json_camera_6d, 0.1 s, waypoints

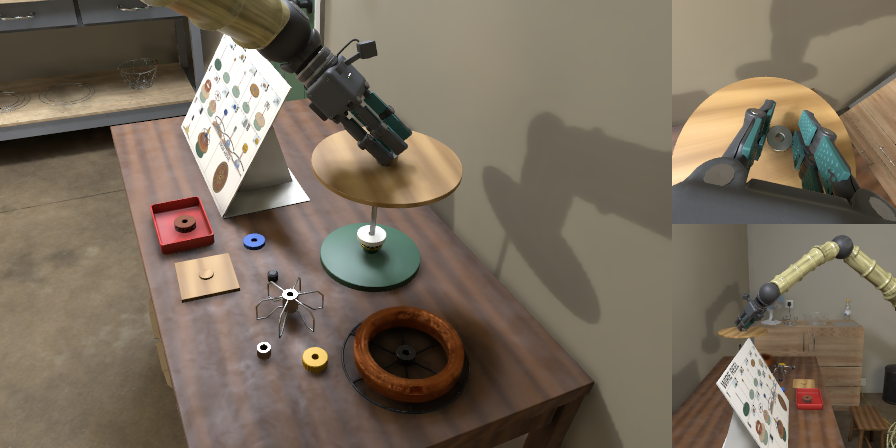R 85 -128 882, 71 65 26, -24 58 -78, 33. Camera 697, 4 -80 -60
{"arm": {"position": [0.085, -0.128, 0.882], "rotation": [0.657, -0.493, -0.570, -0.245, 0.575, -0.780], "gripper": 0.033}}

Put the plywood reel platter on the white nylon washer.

{"arm": {"position": [0.075, -0.142, 0.923], "rotation": [0.655, -0.496, -0.570, -0.241, 0.578, -0.780], "gripper": 0.020}}
